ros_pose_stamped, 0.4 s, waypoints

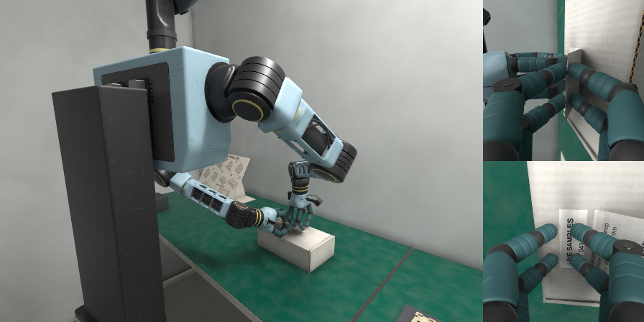R 526 -163 913, 8 -2 -100, -97 23 -8, 12, tips 19 -14 131, 19 15 131, -19 14 131, -19 -14 131. L 442 -144 945, 84 -42 -35, -35 9 -93, 0, tips 19 12 130, 19 -4 128, -19 -2 127, -19 13 130. Base. Camera -341 -485 1337, 81 56 -19, 57 -82 -2
right_pose: {position: {x: 0.5256, y: -0.1631, z: 0.9128}, orientation: {x: -0.620, y: 0.783, z: -0.033, w: 0.024}}
right_gripper: {position: 0.0120}
right_thumb: {thumb_x: 0.0185, thumb_y: -0.0135, thumb_z: 0.1305}
right_index: {index_x: 0.0186, index_y: 0.0146, index_z: 0.1309}
right_middle: {middle_x: -0.0186, middle_y: 0.0141, middle_z: 0.1308}
right_ring: {ring_x: -0.0186, ring_y: -0.0138, ring_z: 0.1312}
left_pose: {position: {x: 0.4421, y: -0.1437, z: 0.9448}, orientation: {x: -0.460, y: 0.682, z: -0.495, w: 0.279}}
left_gripper: {position: 0.0000}
left_thumb: {thumb_x: 0.0189, thumb_y: 0.0116, thumb_z: 0.1301}
left_index: {index_x: 0.0186, index_y: -0.0038, index_z: 0.1277}
left_middle: {middle_x: -0.0186, middle_y: -0.0025, middle_z: 0.1272}
left_ring: {ring_x: -0.0186, ring_y: 0.0132, ring_z: 0.1303}
base: {forward: 0.0000, left: 0.0000, turn_left: 0.000}

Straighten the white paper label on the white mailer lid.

right_pose: {position: {x: 0.5252, y: -0.1637, z: 0.8999}, orientation: {x: -0.621, y: 0.783, z: -0.037, w: 0.027}}
right_gripper: {position: 0.0185}
right_thumb: {thumb_x: 0.0185, thumb_y: -0.0136, thumb_z: 0.1305}
right_index: {index_x: 0.0186, index_y: 0.0203, index_z: 0.1340}
right_middle: {middle_x: -0.0186, middle_y: 0.0236, middle_z: 0.1338}
right_ring: {ring_x: -0.0186, ring_y: -0.0143, ring_z: 0.1315}
left_pose: {position: {x: 0.4301, y: -0.1410, z: 0.9520}, orientation: {x: -0.459, y: 0.683, z: -0.496, w: 0.279}}
left_gripper: {position: 0.0073}
left_thumb: {thumb_x: 0.0187, thumb_y: 0.0140, thumb_z: 0.1309}
left_index: {index_x: 0.0186, index_y: -0.0105, index_z: 0.1300}
left_middle: {middle_x: -0.0186, middle_y: -0.0097, middle_z: 0.1303}
left_ring: {ring_x: -0.0186, ring_y: 0.0122, ring_z: 0.1299}
base: {forward: -0.0002, left: 0.0000, turn_left: 0.000}
